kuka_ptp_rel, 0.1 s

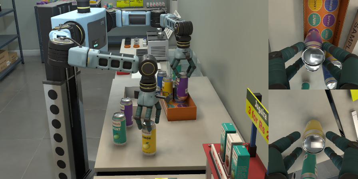R joints 96 66 -105 85 -87 81 -64, 503 -407 131, 0 0 -100, -13 -99 0, 48, tips 19 -32 130, 19 32 131, -19 32 131, -19 -32 131. L joints 90 19 -90 77 -90 90 -97, 528 59 170, 0 0 -100, -90 -43 0, 32, tips 19 24 130, 19 -24 130, -19 -24 130, -19 25 130. Torso joints 682. Base. Camera 849 -1466 699, -33 87 -36, 94 34 -3

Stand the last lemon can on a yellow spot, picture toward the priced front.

R: GRIP(48.1)
L: PTP_REL {A1 -0.53, A2 -0.02, A3 -0.37, A4 -0.05, A5 -0.36, A6 -0.64, A7 0.01}
L: GRIP(17.5)
